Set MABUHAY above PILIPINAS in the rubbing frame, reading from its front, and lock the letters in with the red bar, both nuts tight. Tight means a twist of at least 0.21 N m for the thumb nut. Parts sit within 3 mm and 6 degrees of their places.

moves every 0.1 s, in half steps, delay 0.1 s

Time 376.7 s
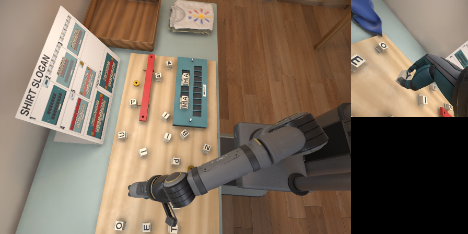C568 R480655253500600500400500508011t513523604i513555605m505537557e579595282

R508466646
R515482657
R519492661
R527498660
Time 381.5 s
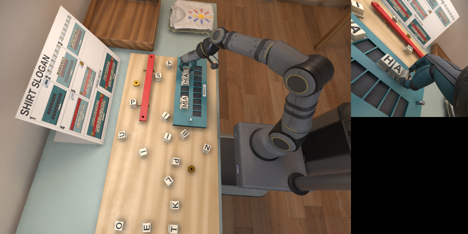C568 R522668376499600499400499509010t513523604i513555605m505537554e591592318

hold
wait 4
R498498498502500500500
R498494498506500499500
R500490498516498498500
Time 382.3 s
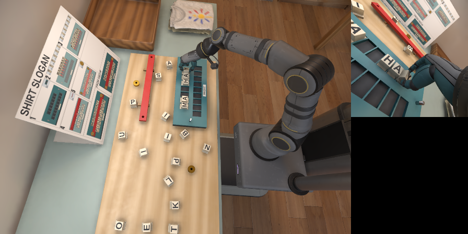C568 R521668375499600500400499509011t513523604i513555605m505537554e591592318

R500490496526498497500
R499490494534498496500
R497492492538498496500
R497494492538498496500
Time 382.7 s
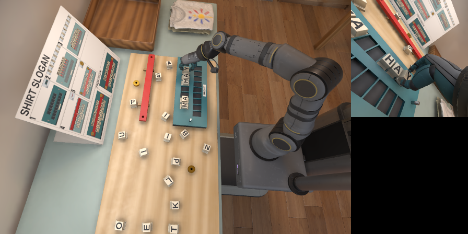C568 R522666375500598518400499508011t513523604i513555605m505537554e594589312

R499496492538500498500
R499498494532500499500
R500500496526500497500
hold
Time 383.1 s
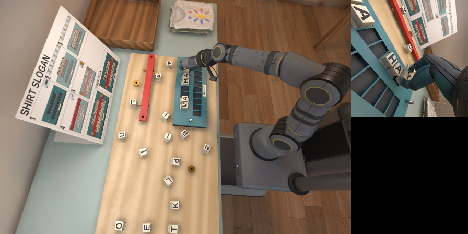C568 R522666375501592538400499507011t513523604i513555605m505537554e597587308

hold
R500500500502500500500
hold
hold
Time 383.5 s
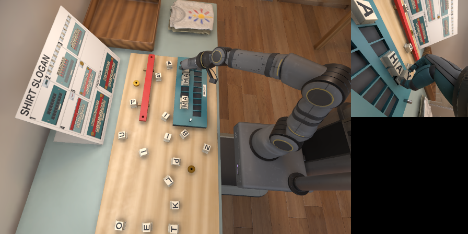C568 R522666374502591541400499507011t513523604i513555605m505537554e597587307

R498498502492498501500
R498498504484498502500t499507499
R499498506478498502500
R500498504478498504500
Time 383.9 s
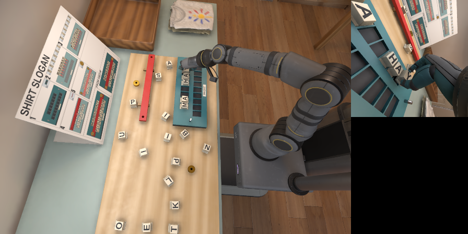C568 R521666375501594534400499506011t512523605i513555605m505537554e596588309

R500498502484500504500
hold
R500500500498500500500
R500500500
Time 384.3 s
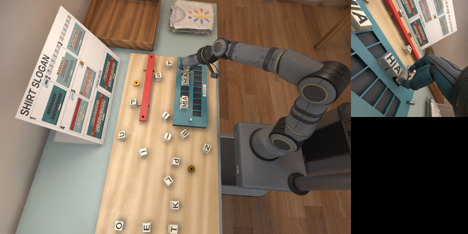C568 R521666375499596527400498506011t512523605i513555605m505537554e596588310

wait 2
R498502500498506498500
R498506502496512498500t502507498
R498512502
R500514500
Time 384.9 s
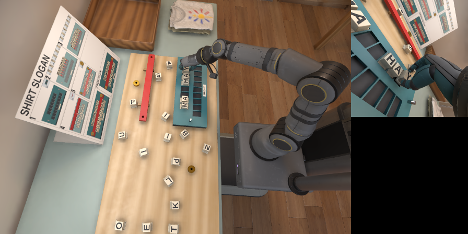C568 R521666375501597526401498510011t512523605i513555605m505537554e595588310

R500514500
R500514500
hold
hold
